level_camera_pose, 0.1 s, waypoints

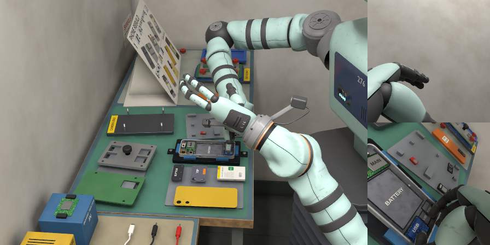R 97 838 1183, -8 99 -10, 13 11 99, 16, tips 14 19 91, 14 59 92, 5 37 62. L 29 420 799, -37 -17 91, 83 39 41, 81, tips 13 10 103, 18 -89 104, 3 -89 105. Base. Camera 872, -2 53 85, 100 4 0
R524709546492599490513511599016t500500500i500500500m500500500 L507605450463483591583539541081t500500500i500500500m500500500 B500500500

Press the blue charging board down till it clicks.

R524710546495600493513507599009t501504500i500493500m500500499
